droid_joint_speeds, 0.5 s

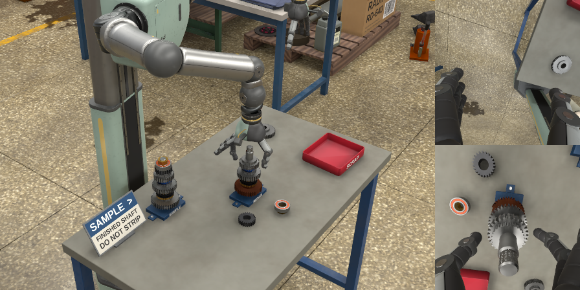R joints 104 39 -117 102 -70 8 -28, 527 -223 962, -1 1 -100, -100 0 1, 80, tips 0 -50 145, 23 103 129, 0 48 147, -23 103 129. L joints 141 63 -136 113 -84 20 -139, 452 402 1106, -1 0 -100, 0 -100 0, 126, tips 0 76 145, 23 -74 147, 0 -74 147, -23 -74 147. Torso joints 791. Base. Camera 1087 -1655 2048, -35 75 -56, 91 43 0

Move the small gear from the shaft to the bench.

[0.00, 0.01, 0.00, 0.01, 0.00, -0.01, -0.01, 0.47, 0.000, 0.010, 0.000, 0.000, 0.000, 0.000, 0.000, -0.016, 0.000, 0.000, 0.000, 0.000, 0.00, 0.00, 0.00, 0.00, 0.00, 0.00, 0.00, 0.00, 0.000, 0.000, 0.000, 0.000, 0.000, 0.000, 0.000, 0.000, 0.000, 0.000, 0.000, 0.000, 0.000, 0.000, 0.000, 0.000]
